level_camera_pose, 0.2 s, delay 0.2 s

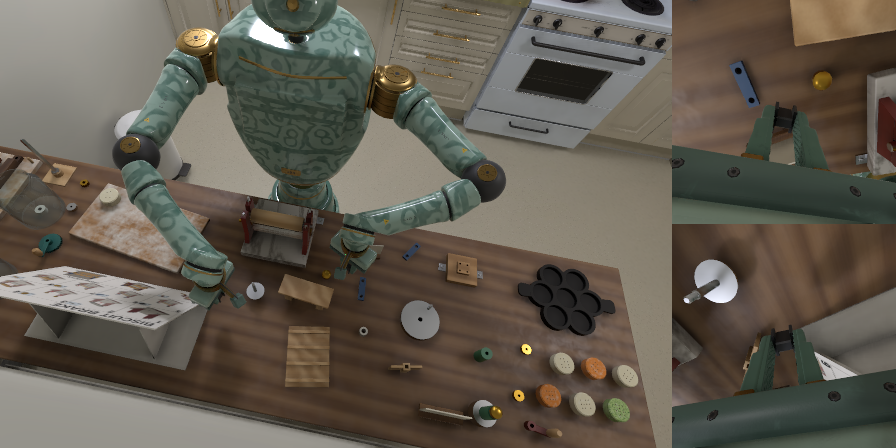R -229 921 295, -8 100 2, -40 -1 -92, 21. L 106 923 385, 0 100 -1, -79 0 62, 21. Base. Camera 1014, 7 87 48, 100 -8 0
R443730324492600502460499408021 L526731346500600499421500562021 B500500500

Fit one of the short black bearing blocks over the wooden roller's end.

R443720324492600502460499408000 L526720346500600499421500562011
